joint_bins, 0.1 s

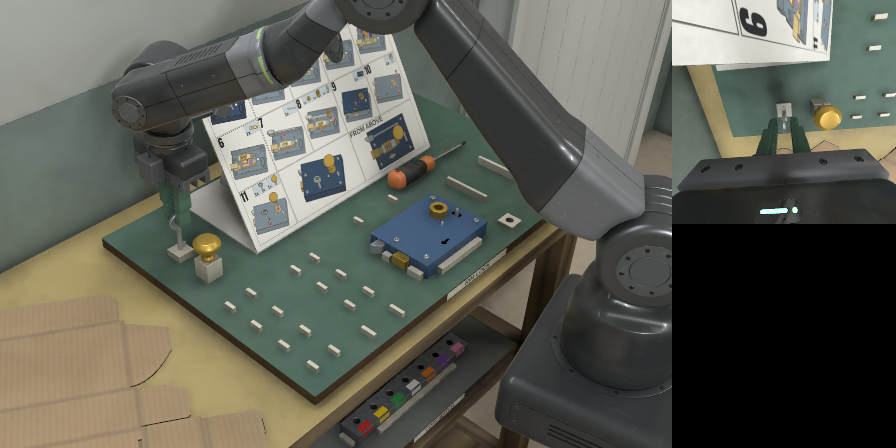R joints -17 56 60 0 65 118, 685 120 919, 0 0 -100, -98 20 0, 18. Torso joints 480. Base. Camera -36 885 1694, 40 -68 -61, -85 -52 2

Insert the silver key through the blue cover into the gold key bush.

128 129 128 128 127 128 41 128 128 128 128
